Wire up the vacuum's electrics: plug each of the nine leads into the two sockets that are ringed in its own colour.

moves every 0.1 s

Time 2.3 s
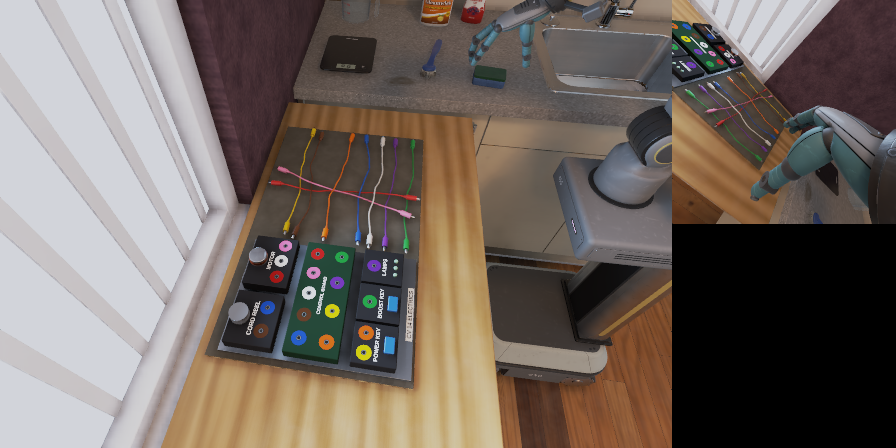C552 R578601428500600500401500513081t513490603i518589604m503590605e679575421

R499500501
B503503500
B509510500
B519520500
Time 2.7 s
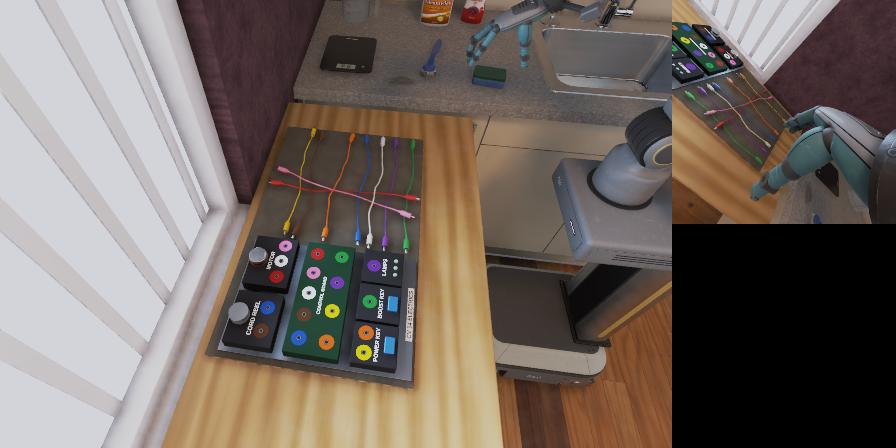C552 R577601428500600500401500513081t513490603i518589604m503590605e678575420

R497501498 B528530500
B535538500
B540543500
B542546500
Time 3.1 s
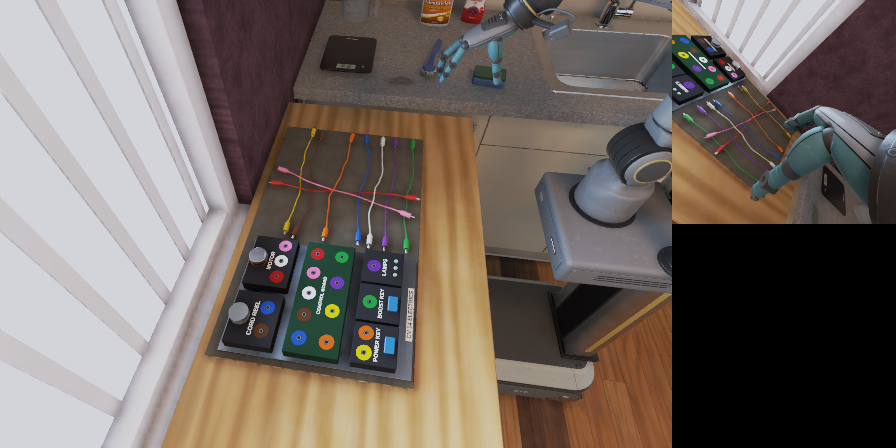C552 R558601412500600500401500513081t513490603i518589604m503590605e662575407

B543547500
B541545500
B537540500
B531533500
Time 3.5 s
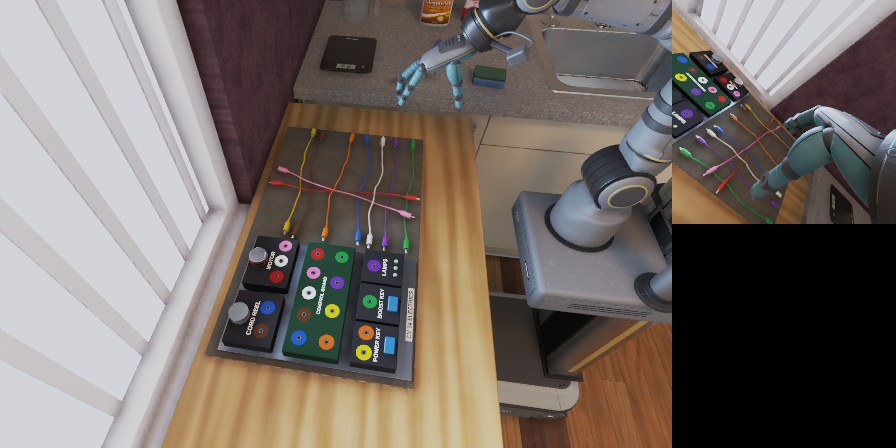C552 R539602396500600500401500513081t513490603i518589604m503590605e642575390

B524525500
B514516500
hold
B501501500
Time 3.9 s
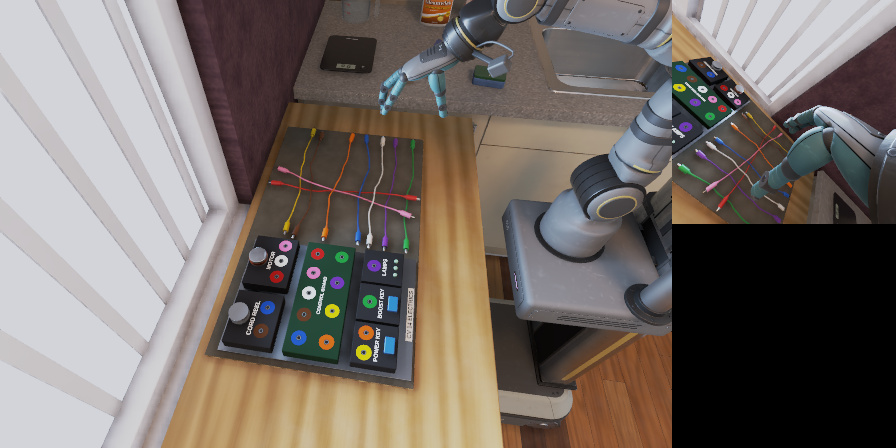C552 R533602391500600500401500513081t513490603i518589604m503590605e635575384

hold
B502501500
B502503500
B503504500
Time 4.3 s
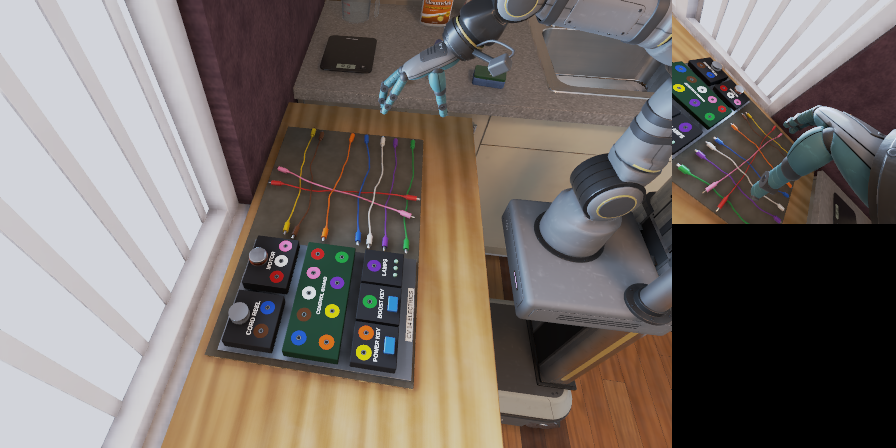C552 R532601390500600500401500513081t513490603i518589604m503590605e634575383

B504504500
B505504500
B505505500
B505506500
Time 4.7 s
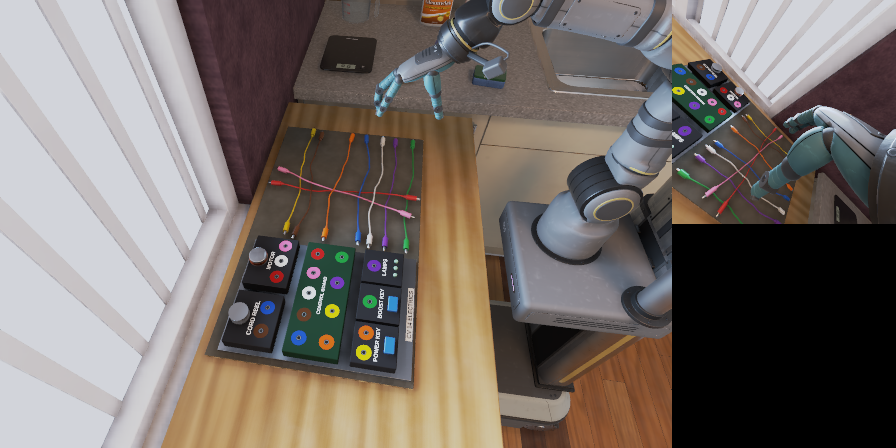C552 R530601389500600500401500513081t513490603i518589604m503590605e632575382

B505506500
B506506500
B506507500
B507508500
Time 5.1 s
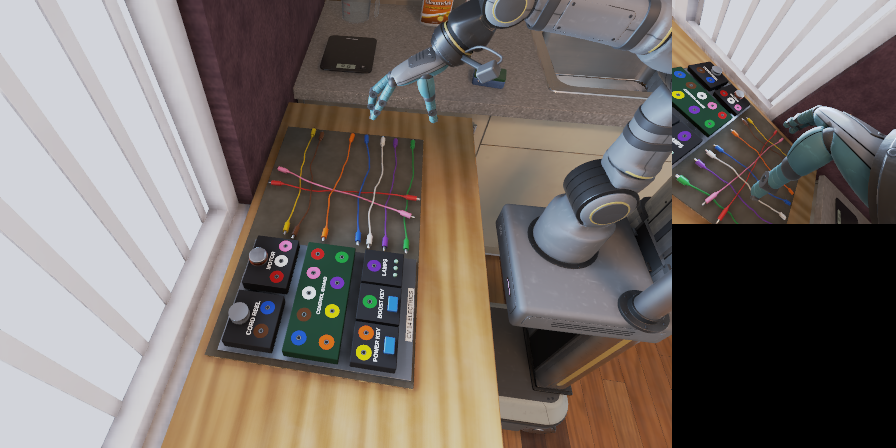C552 R527601386500600500401500513081t513490603i518589604m503590605e629575379

B507508500
B507508500
B507508500
B508508500
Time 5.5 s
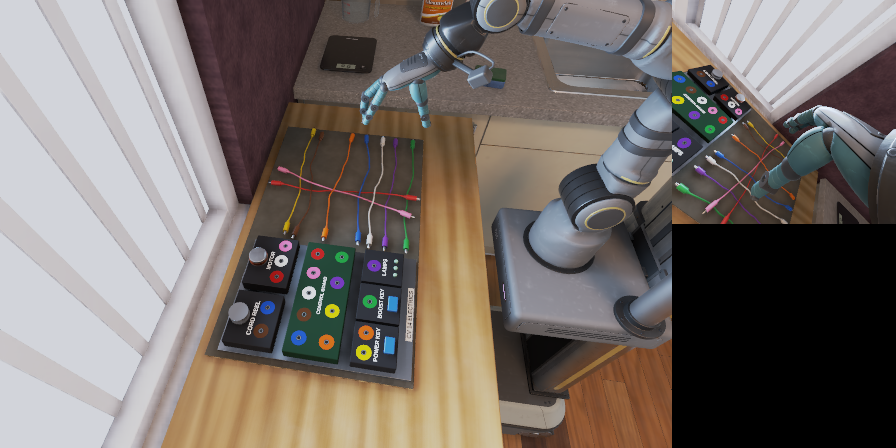C552 R524601384500600500401500513081t513490603i518589604m503590605e626575376

B508508500
B508508500
B507508500
B507508500
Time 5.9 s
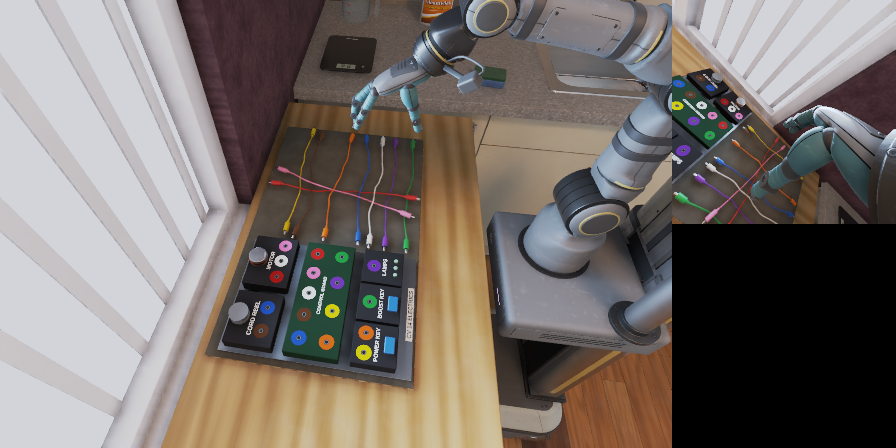C552 R520601380500600500401500513081t513490603i518589604m503590605e622575373

B507508500
B507507500
B507507500
B506507500
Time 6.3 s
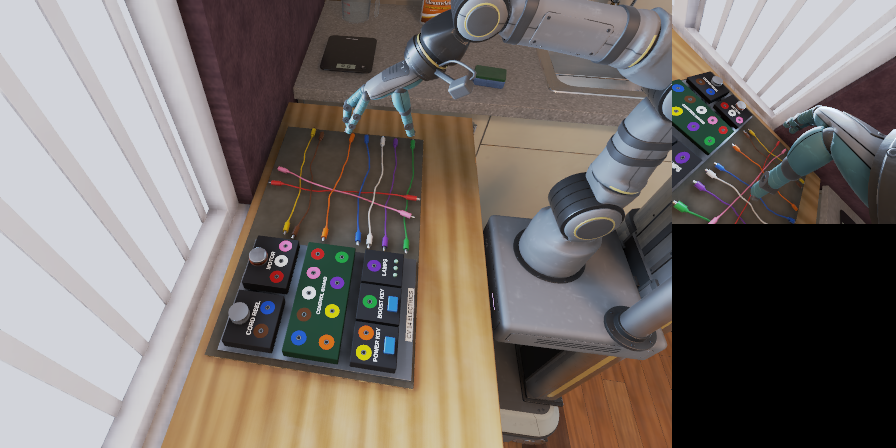C552 R517601378500600500401500513081t513490603i518589604m503590605e619575371

B506506500
B505506500
B505505500
B504505500
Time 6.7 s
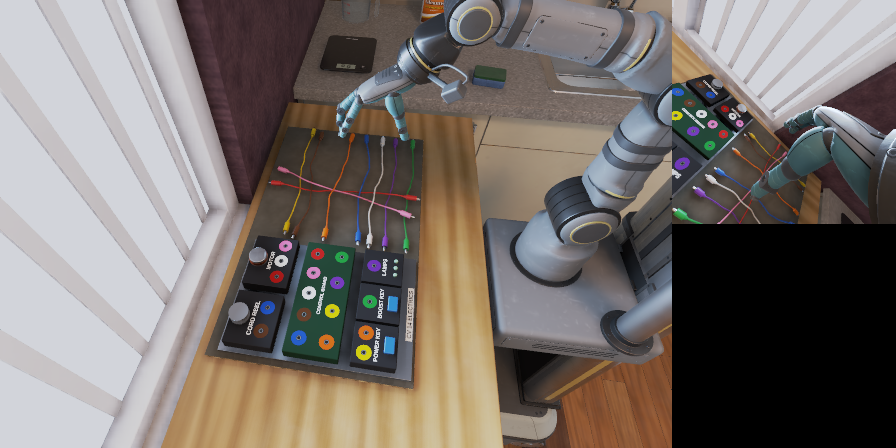C552 R514601375500600500401500513081t513490603i518589604m503590605e616575368

B504504500
B503504500
B503503500
hold
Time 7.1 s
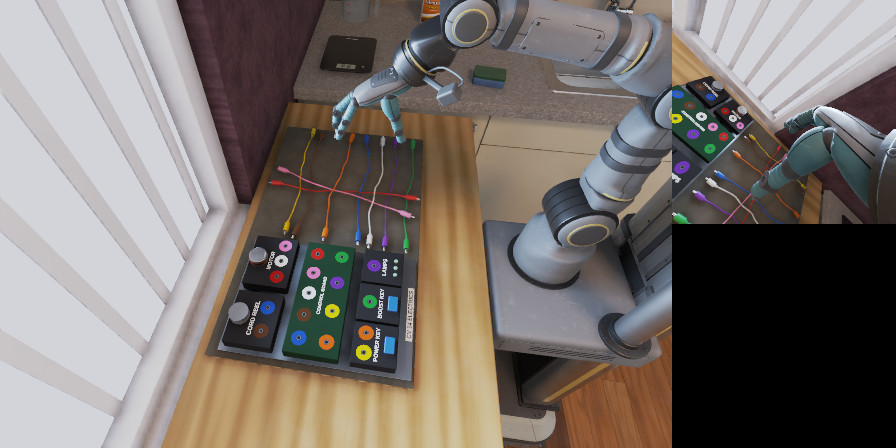C552 R513601374500600500401500513081t513490603i518589604m503590605e614575367

B501501500
hold
hold
hold
hold
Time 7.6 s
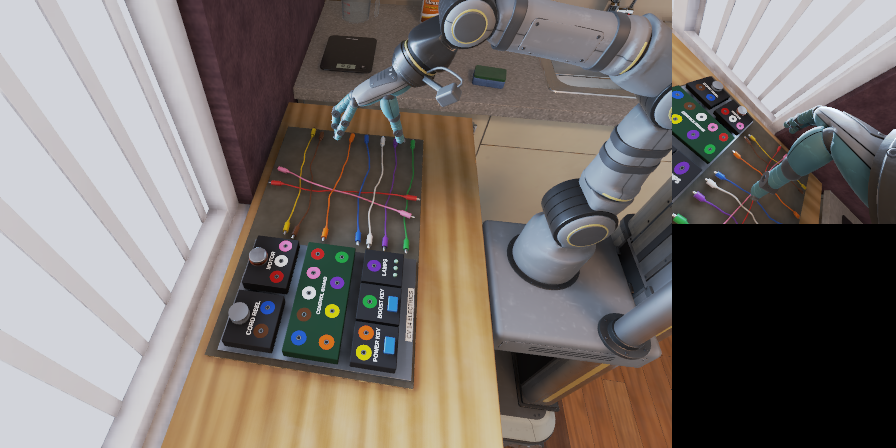C552 R513601374500600500401500513081t513490603i518589604m503590605e614575367

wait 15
Rm500499500
Ri498500500m500484499
Ri496500500m500463488
Ri496500500m501452468
Ri497500500m502462463
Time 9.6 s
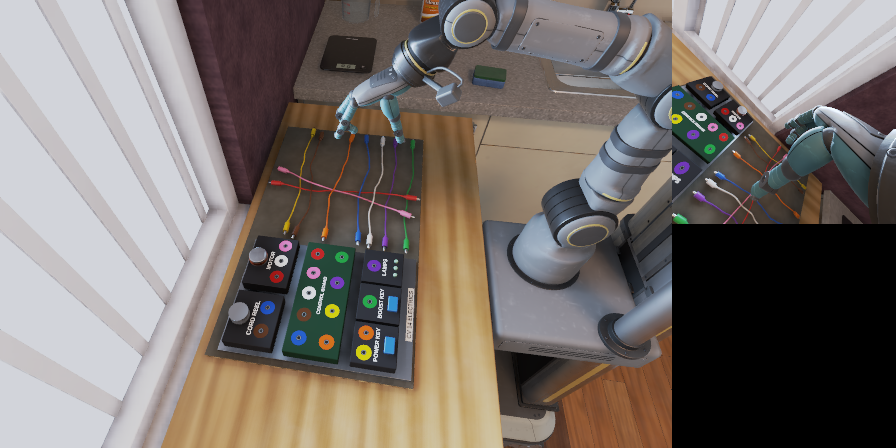C552 R513601374500600500401500513070t513490603i515589604m504555594e614575367

Rm502482471
hold
Rm500498494
Rm500500496
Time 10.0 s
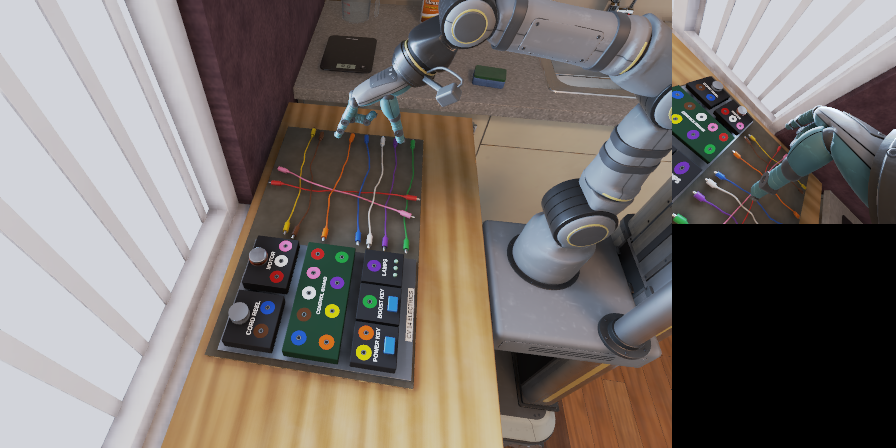C552 R513601374500600500401500513061t513490603i513589604m505537566e614575367

R504500500498500500500t500506501i499495501
R512500500495500500500t500509500i499490498
R524499499490499501500t500511495i500488494
R534499499486499502500t500513488i500487487
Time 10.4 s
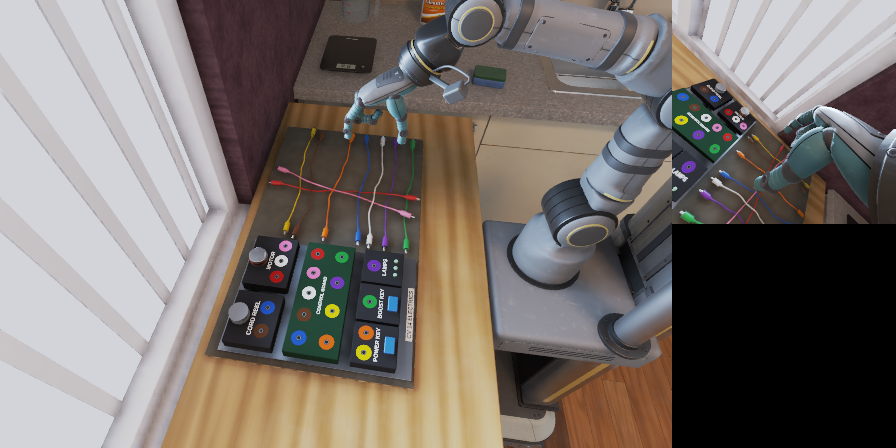C552 R515601374500600497401500513050t513496604i512581604m505537563e617576367

R536499498484499502500t500512487i500489488
R531500498486499501500t500511490i500490492
R520500499490499500500t501511495i501490497
R510500500t501510498i501489500
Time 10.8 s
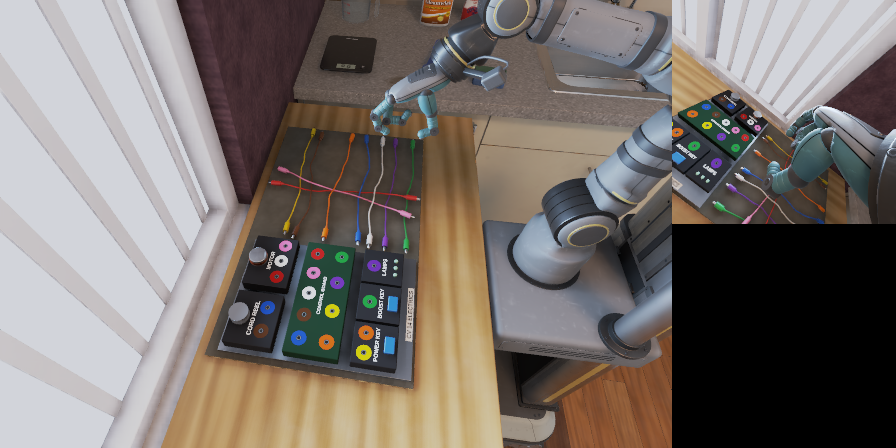C552 R527601372498598480401500512026t513512591i513565591m505537563e628577367

Rt501510500i501495501
Rt500505499i501496499m500500498
Rt499497500i500498500m500500499
Rt500499500i500497500
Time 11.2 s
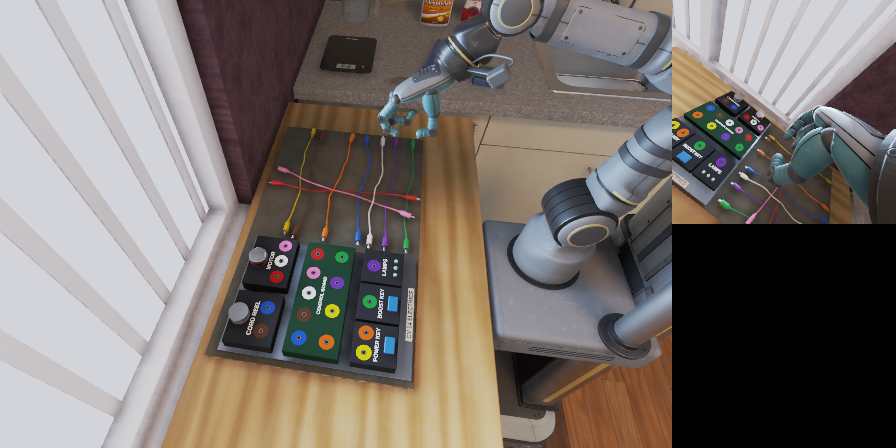C552 R528601372498598478401500512015t514521590i514559591m505537562e629578367

Rt500501500m500500501
Rt501503500
Rt501504500
R499500501t501507498i502492497m500500499
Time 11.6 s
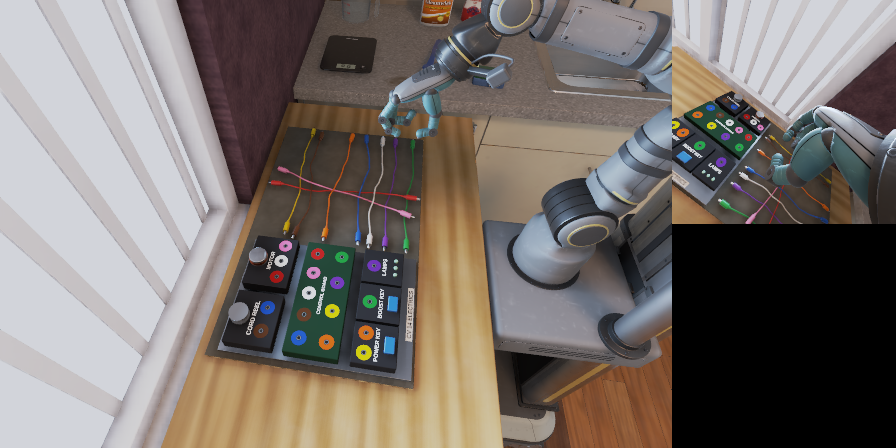C552 R528601372498598478401500512013t514521590i514556592m505537562e628578367

Rt500502500i500499500m500499500
Rt500503499i501496498m500500499
Rt500498501i499504501m500500501
hold
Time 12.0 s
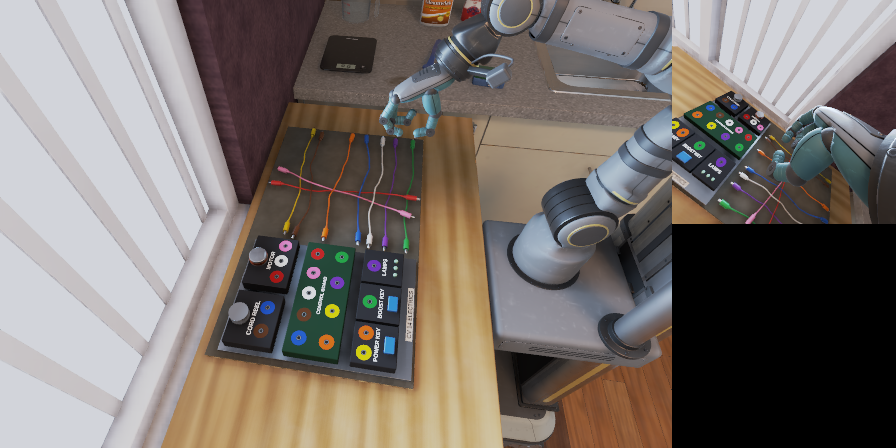C552 R527601372498598478401501512007t514525590i515553590m505536562e628578367

hold
R499500501
R499503501e500504500
R499509501e500509500
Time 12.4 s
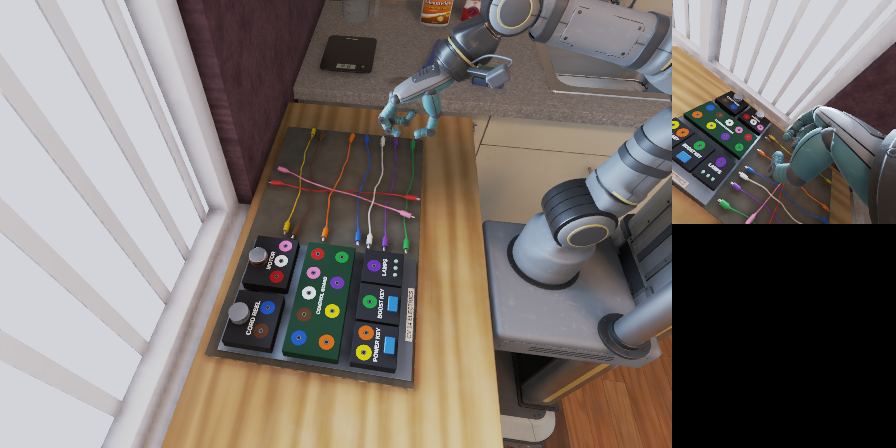C552 R527601372498598478401500512011t515523590i515556591m505537563e628578367

R499516501e500517500
R499523501e500523500
R499530501e501527500
R499533501e502528500
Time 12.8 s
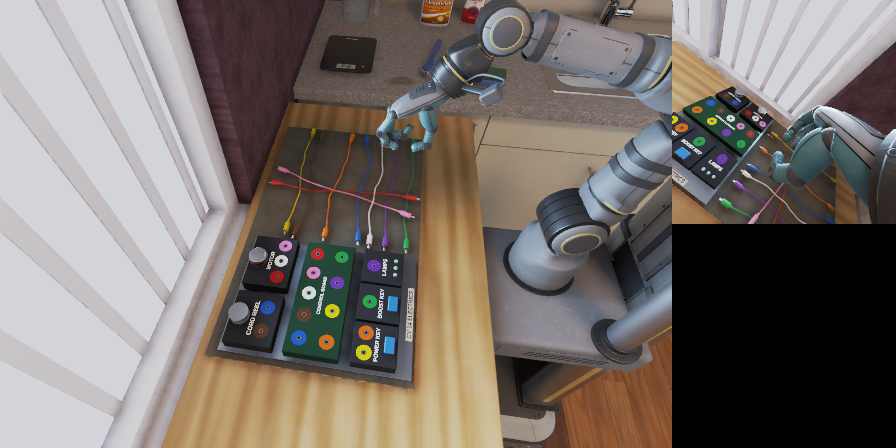C552 R527610372498598478401501512011t515523590i515556591m505537563e628584367

R499531501e501528500
R499529500e501528500
R499527500e500528500
R499528500e500528500
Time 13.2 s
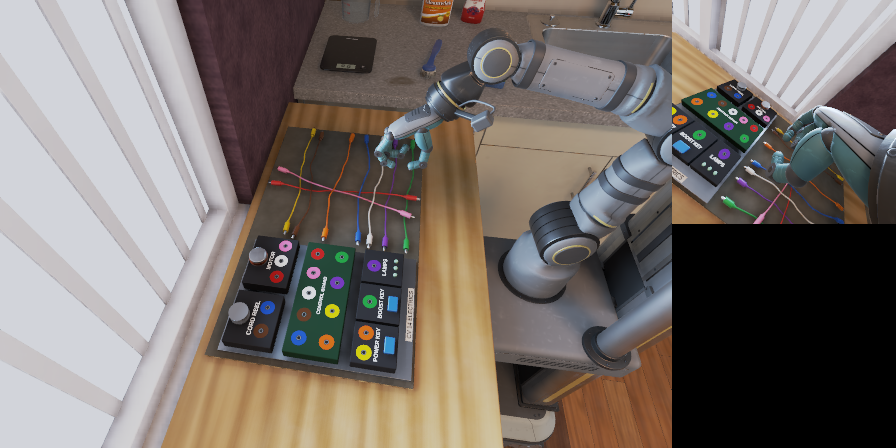C552 R527620372498598478401500512011t515523590i515556591m505537563e629593367

R500528501e500528500
R500528501e501528500
R500527501e501528500
R499527501e500528500
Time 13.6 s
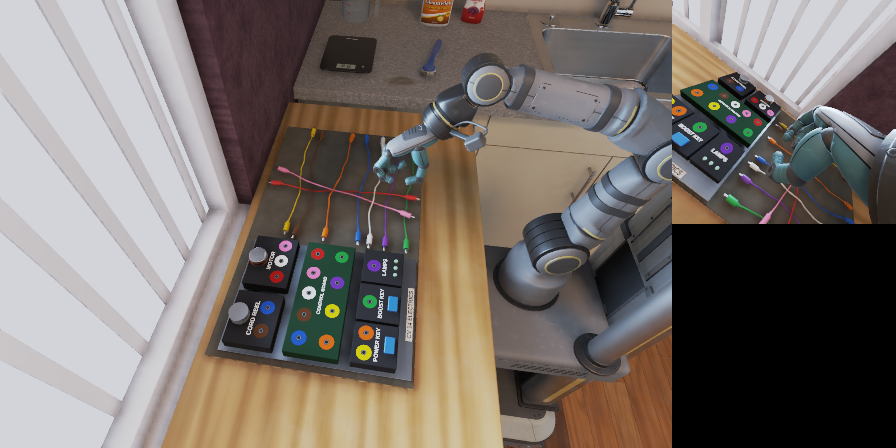C552 R527629372498598478401500512011t515523590i515556591m505537563e629603367

R499527501e500528500
R499527500e500528500
R499528500e500528500
R499528500e500528500
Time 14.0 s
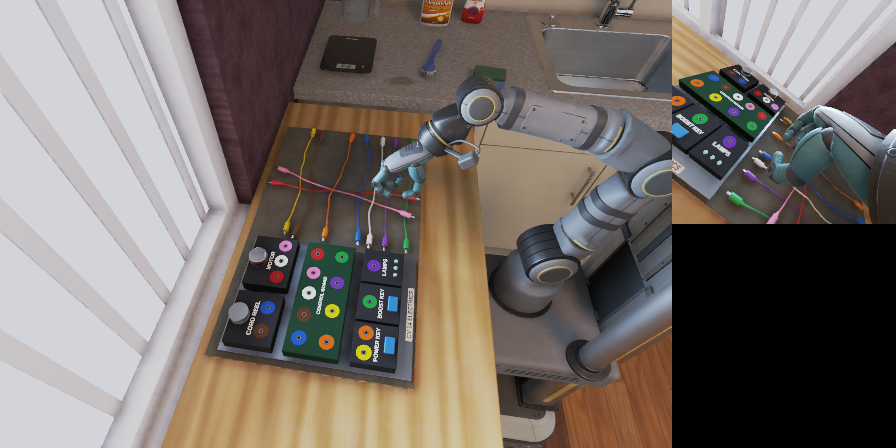C552 R527637372498598478401500512011t515523590i515556591m505537563e629612367

R499526501e500528500
R499521501e499527500
R500513501e499519500
hold
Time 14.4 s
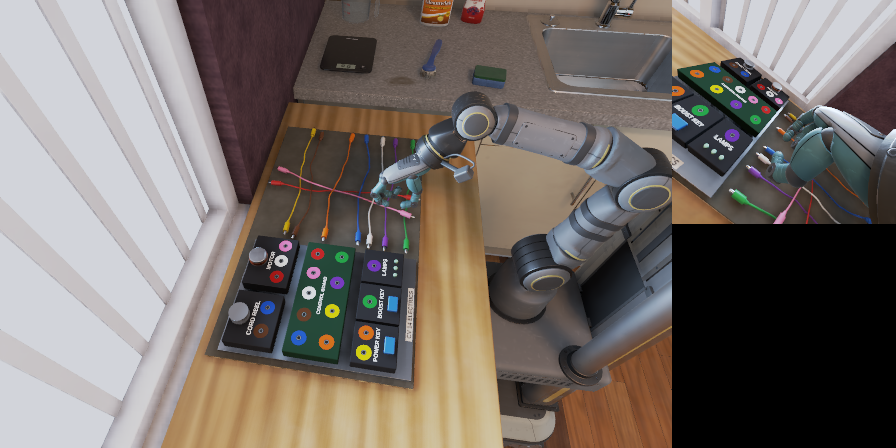C552 R527644372498598478401500512011t515523590i515556591m505537563e628620367

hold
hold
hold
R494499509496501501500
R488498519492502502500
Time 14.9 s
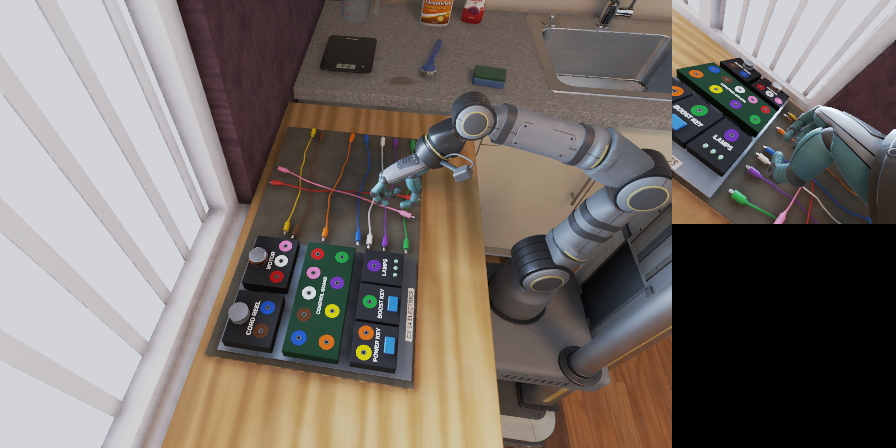C552 R527644373497597476401500512011t515523590i515556591m505537563e628621368

R482501529487504502500
R480508532483505503500
R484526524481505503500
R489544513480505504500
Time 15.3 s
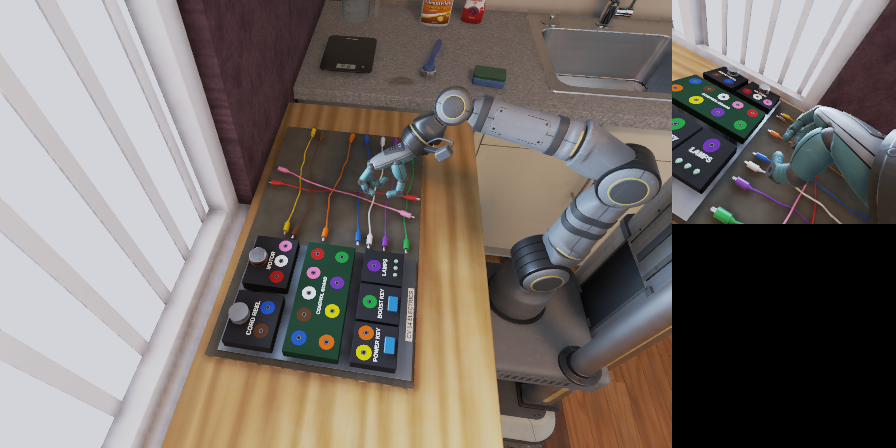C552 R521648382493591459401500517011t515523590i514556591m505537563e622620369

R494558503481506504500
R497562497482506504500
R499554496485505503500
R500542497488503502500
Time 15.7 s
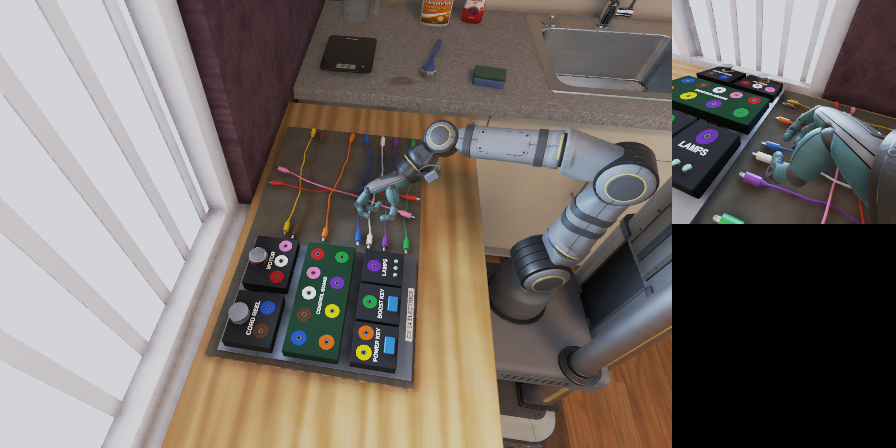C552 R520665381487582444402499522011t515523590i514556591m505537563e622620371

R500526498493502501500
hold
hold
hold
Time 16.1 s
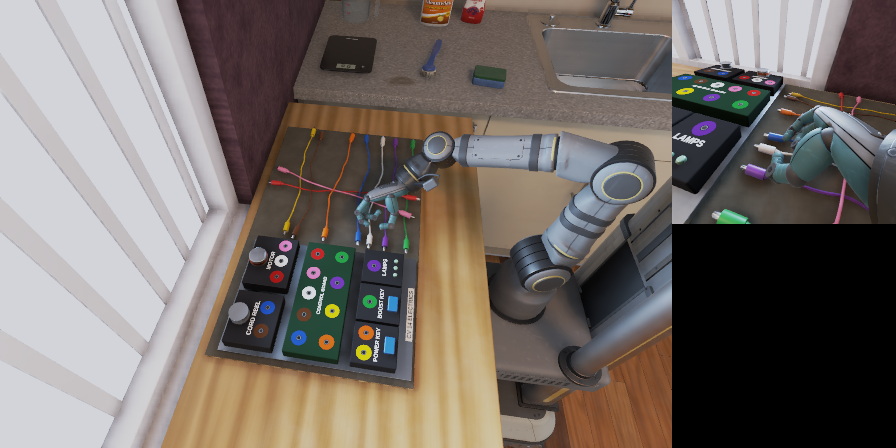C552 R520671380485578439403500524011t515523590i514556591m505537563e622620371

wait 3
R499503500500501500500
R498507500500502500500
R497512500500504500500
R497514499500505500500
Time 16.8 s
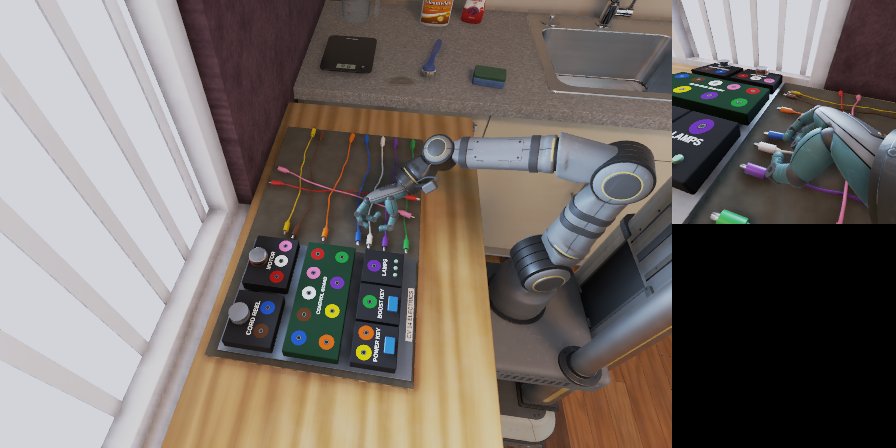C552 R519673380484578439403500526011t515523590i514556591m505537563e622620371

R498512496
R499509493
R499507491
R499507491
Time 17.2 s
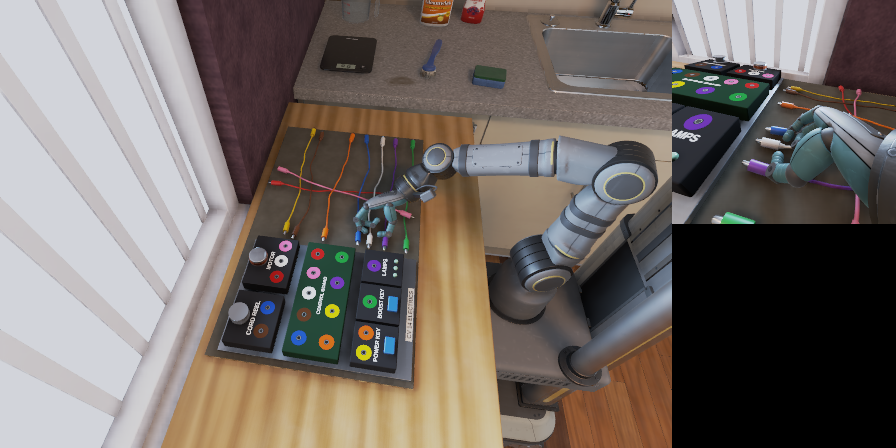C552 R519676378482578440404500529010t515523590i514556591m505537563e622620371

R499508491
R499509491t499499501
hold
Rt499498502
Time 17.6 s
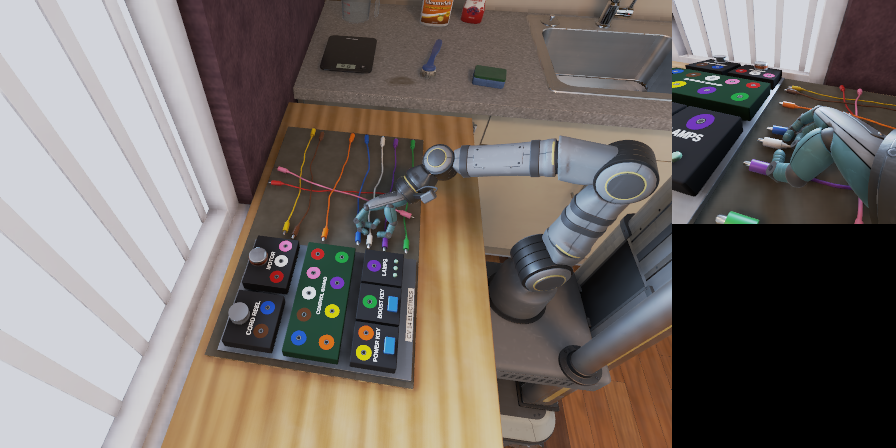C552 R519676378482578440404500529009t515525589i514556591m505537563e622620371

R498509492t499497503
hold
Rt499496504
Ri500500501
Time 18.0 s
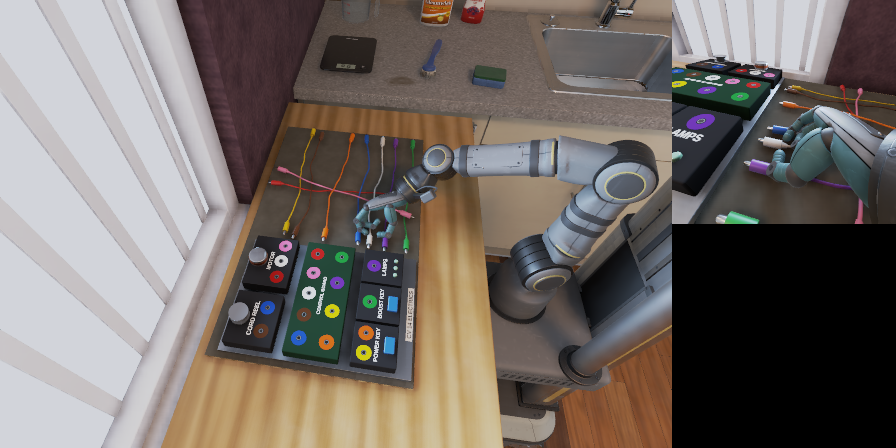C552 R519676378482578440404500529009t515525589i515556591m505537563e622620371

hold
Rt498495504
R499507493
R499504494t498495504
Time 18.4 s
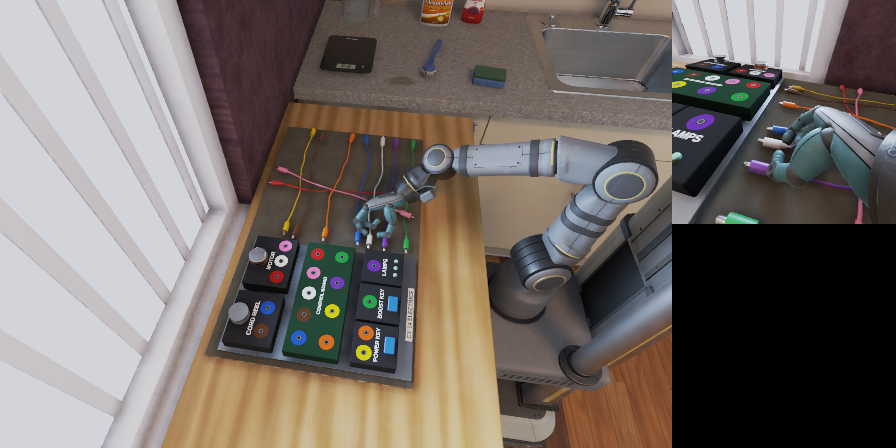C552 R519676378482578440404501529009t515524590i515556592m505537563e622620371

R500499496i500499500
R501494499t498495504
R501488502t499495503
R501483507t500497501i500500499
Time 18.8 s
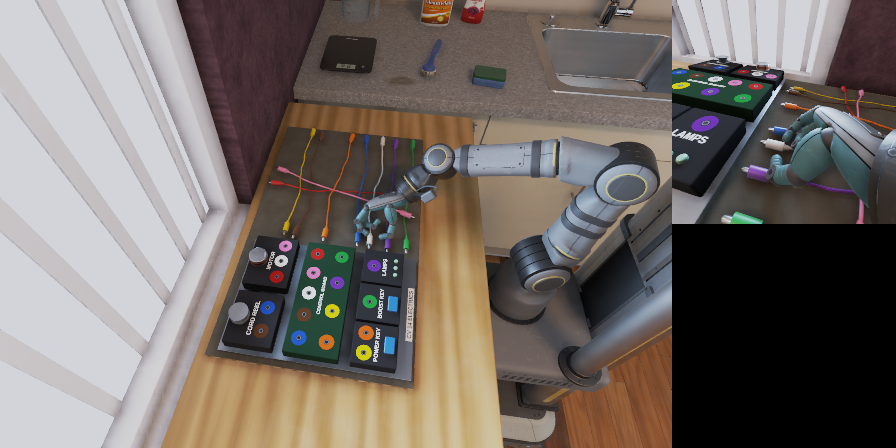C552 R519675377482578440404500528013t513520594i515555592m505537563e623620371

R501483507t501502498
R501486506t502504497
R501491504t501504497
hold
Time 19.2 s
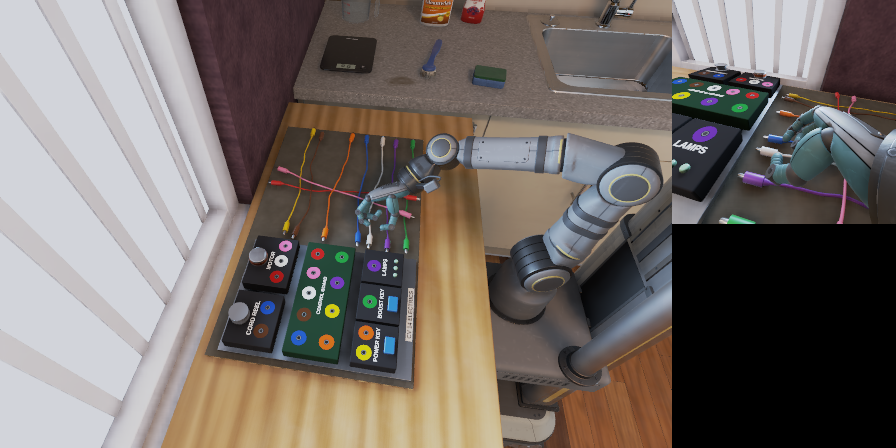C552 R520670379482578440404500529011t514522591i515555591m505537563e624620371

R500498502
hold
hold
R499500500
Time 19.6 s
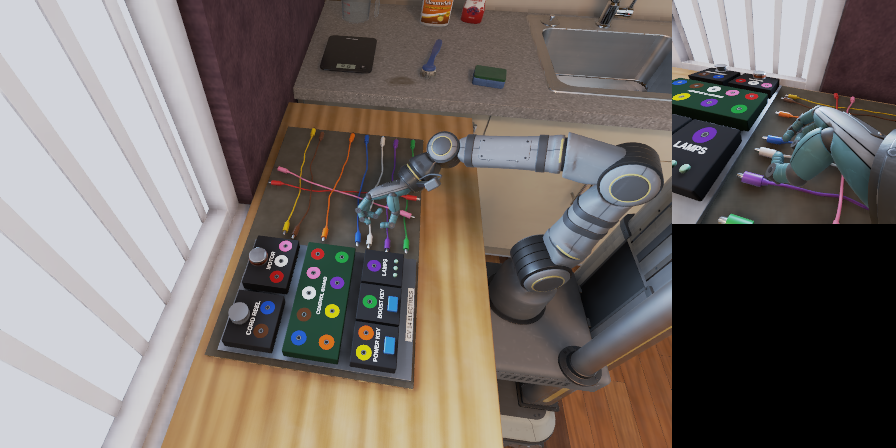C552 R520669380482578440404500529010t514523591i515555591m505537563e624620371

R499500500501500500500
R499500501504499499500
R498501503508497498500
R497502504514496497500
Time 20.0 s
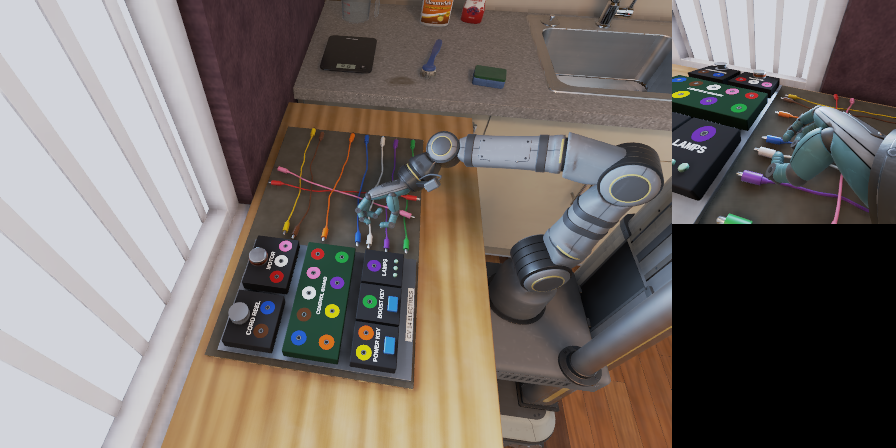C552 R520669380483580443404499528010t514523591i515555591m505537563e624620371

R497502506518494496500
R497502506520494496500
R497503507521493495500
R496503506522493496500
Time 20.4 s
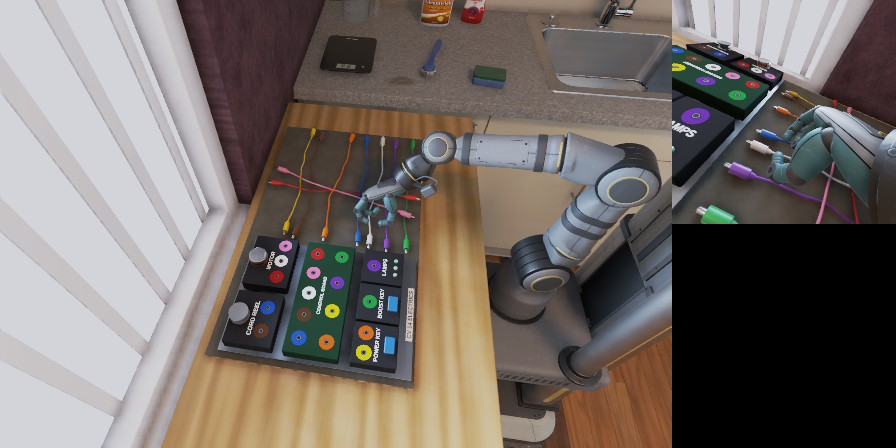C552 R519671382490591460402499521010t514523591i515555591m505537563e622620370

R496503506521494496500
R497502505518495497500
R498502504513496497500
hold
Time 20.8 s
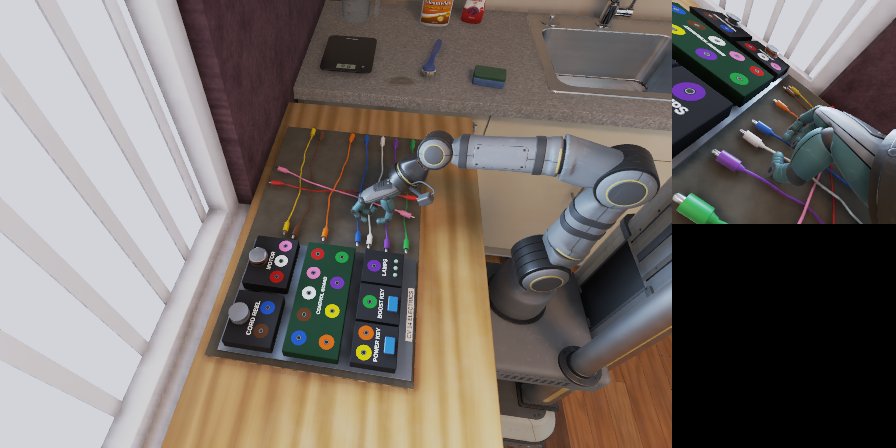C552 R519672384496598480401499515010t514523591i515555591m505537563e621620369

R499500501504499499500
hold
hold
hold
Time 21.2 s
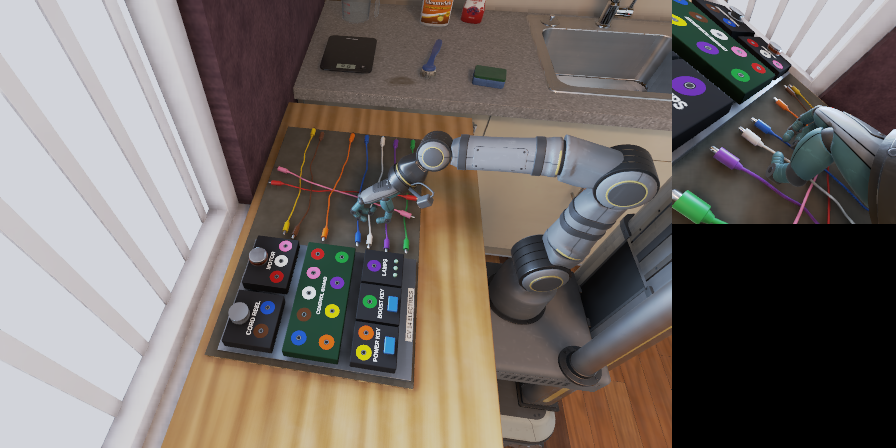C552 R519672385497599483401500514010t514523591i515555591m505537563e620619368

hold
hold
hold
R500501500
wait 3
R499504498
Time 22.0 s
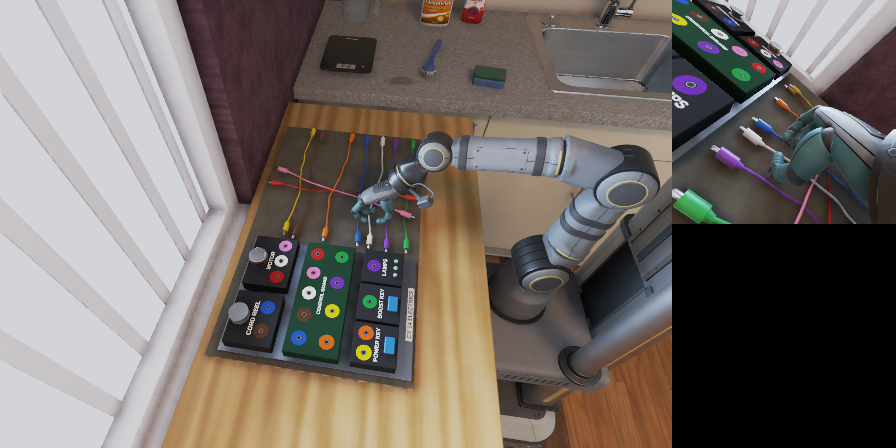C552 R519672385497599483401500514010t514523591i515555591m505537563e621620368

R499508496
R499512495
R499514495
R499514497
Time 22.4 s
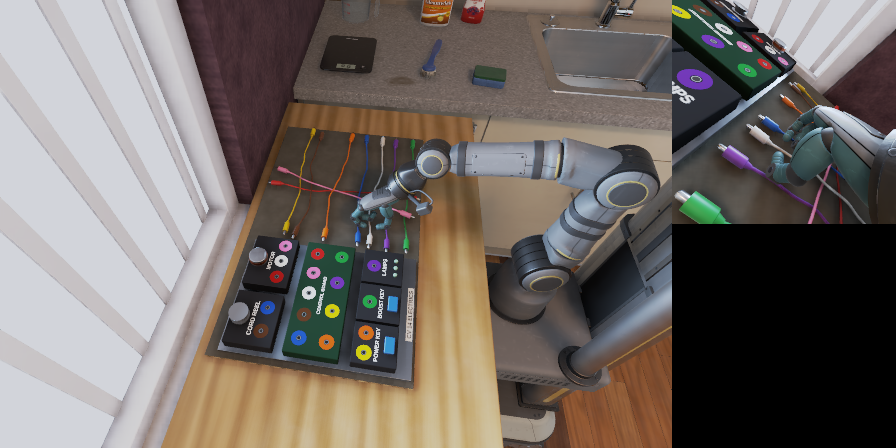C552 R518676383497599483401500514010t514523591i515555591m505537563e621619368

R499513499
R500510500
R500507500
R500505500
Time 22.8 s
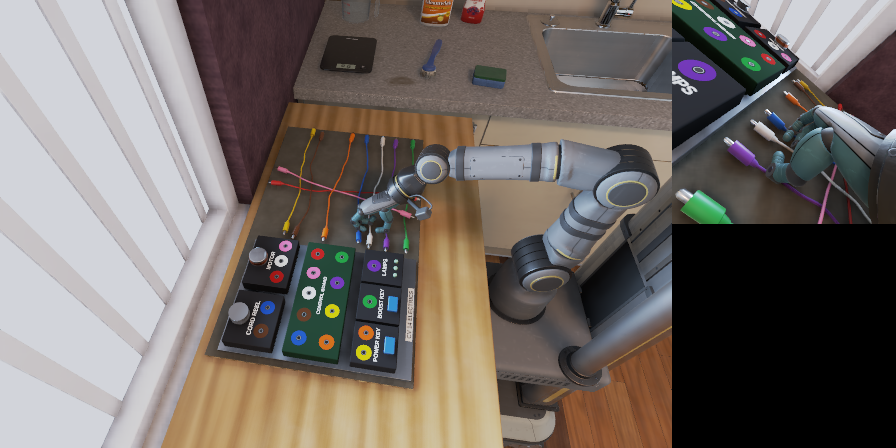C552 R519678383497599483401499514010t514524590i515555591m505537563e620619368

R499505500i500500501
Ri500499500m500500499
Rt500502500i500496499m500500498
Rt501505499i501494498m500500497
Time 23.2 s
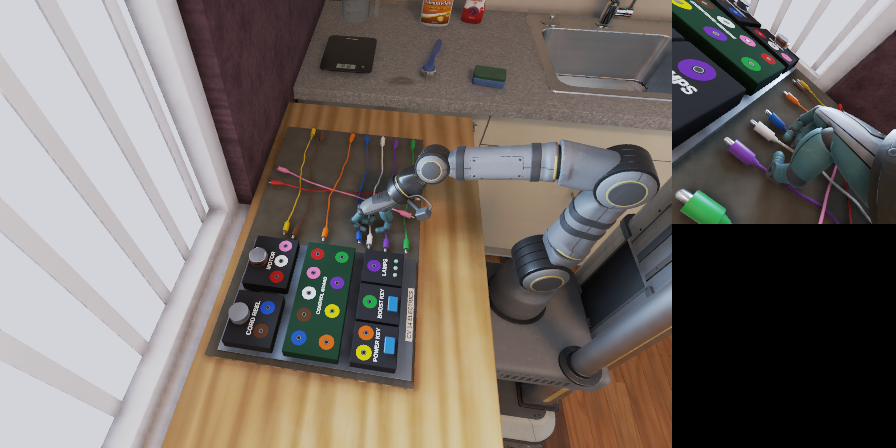C552 R519678383497599483401499514009t514524589i515554591m505537561e620619368

Rt500504500i500496499
Rt500503500m500500497
Rt500499502i500504502m500500502
Ri499505502m500500502
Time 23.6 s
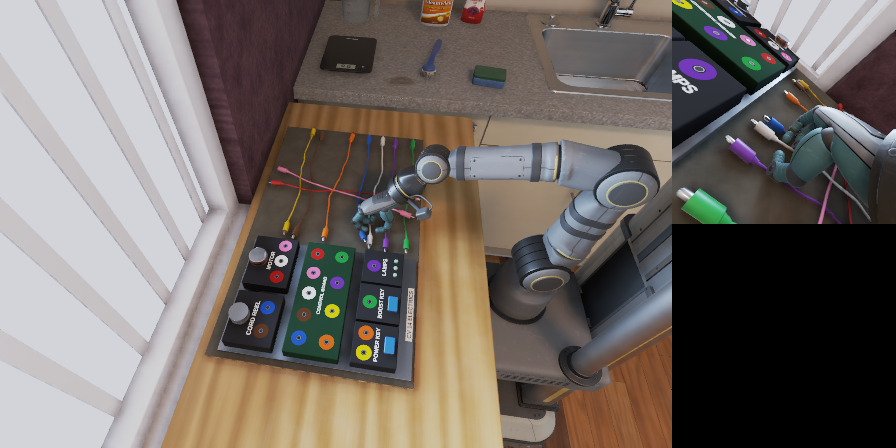C552 R519678383497599483401499514008t515524589i515552591m505537559e620619368

R498502500
Rt500498502i499505502m500500502
R499502500
R499502500t500498502i499504501
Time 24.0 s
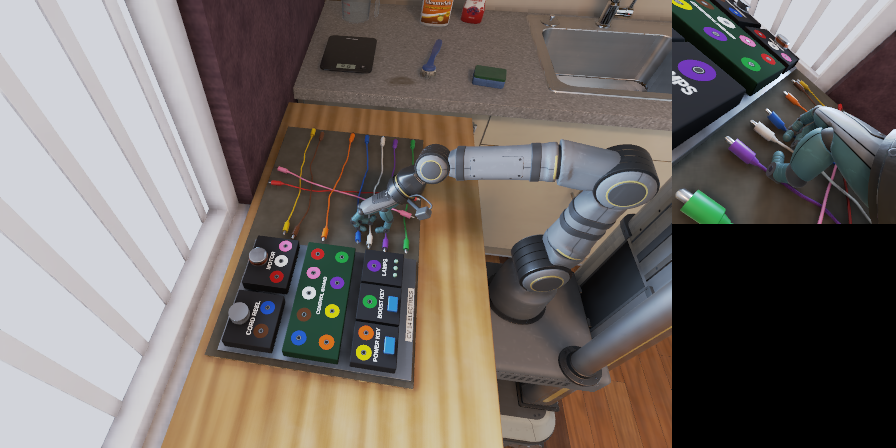C552 R519678383497599483401499514010t514524590i515555591m505536562e620619368

hold
hold
hold
hold
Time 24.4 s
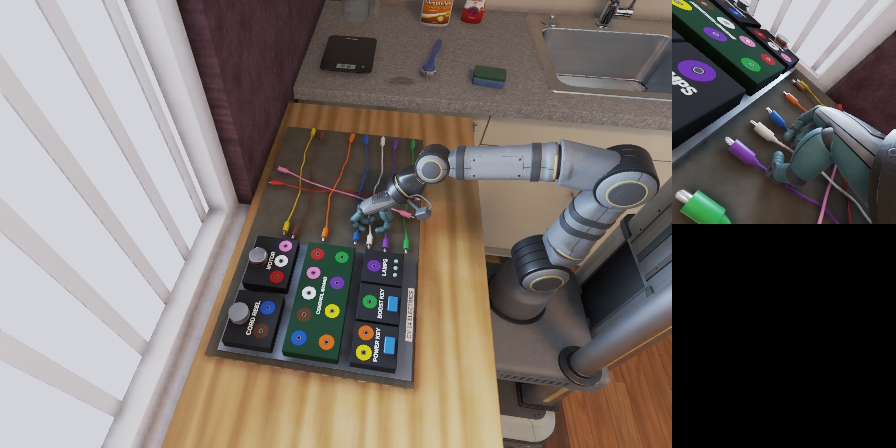C552 R518678383497599483401499514011t514524590i514557592m505536563e620619368

Rt500504500i500496500
Ri500495500
Ri501495500
Ri501495500
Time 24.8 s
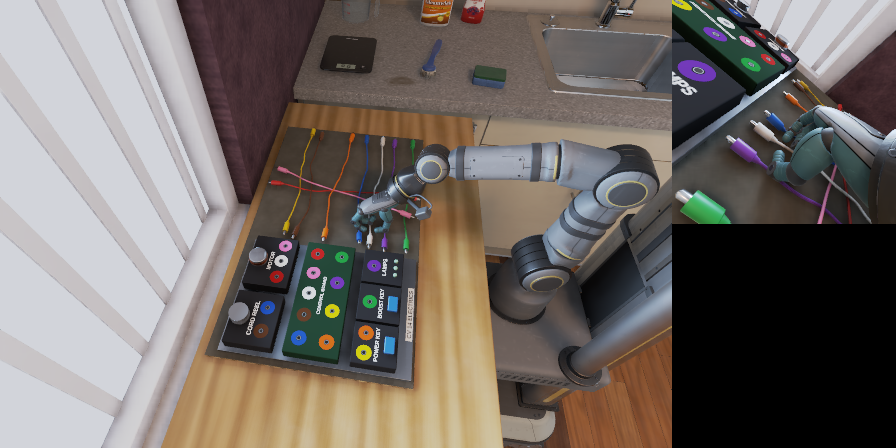C552 R519678383497599483401499514007t514525590i515554592m505536563e620619368

Ri500495500
Rt500499500i500495500
Rt500497500i501495500
Ri501495500
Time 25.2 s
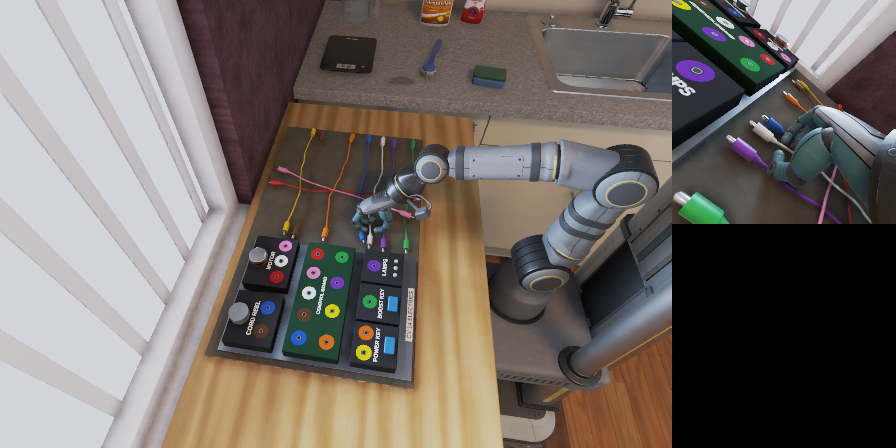C552 R518678383497599483401499514006t515525590i515550592m505536563e620619368

Ri501495500
Ri501495500
Ri500495499
Ri500495499
